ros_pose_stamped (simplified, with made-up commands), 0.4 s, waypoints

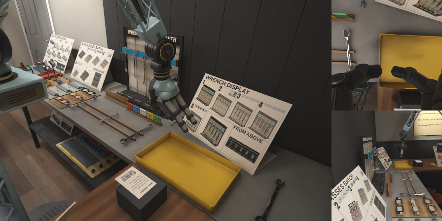R 442 -450 1012, 11 -3 -99, -14 -99 1, 18, tips 0 -22 158, 30 122 159, 0 19 160, -30 125 157. Camera -171 -827 1437, 75 46 -48, 53 -84 3
pose: {position: {x: 0.4417, y: -0.4497, z: 1.0120}, orientation: {x: 0.996, y: -0.069, z: 0.056, w: 0.010}}
gripper: {position: 0.0176}
thumb: {thumb_x: 0.0000, thumb_y: -0.0217, thumb_z: 0.1580}
index: {index_x: 0.0303, index_y: 0.1223, index_z: 0.1591}
middle: {middle_x: 0.0000, middle_y: 0.0192, middle_z: 0.1599}
ring: {ring_x: -0.0303, ring_y: 0.1246, ring_z: 0.1567}

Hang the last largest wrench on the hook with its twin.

pose: {position: {x: 0.4229, y: -0.5999, z: 1.0084}, orientation: {x: 0.996, y: -0.075, z: 0.033, w: 0.029}}
thumb: {thumb_x: 0.0000, thumb_y: -0.0224, thumb_z: 0.1574}
index: {index_x: 0.0303, index_y: 0.1256, index_z: 0.1559}
middle: {middle_x: 0.0000, middle_y: 0.0193, middle_z: 0.1598}
ring: {ring_x: -0.0303, ring_y: 0.1238, ring_z: 0.1573}
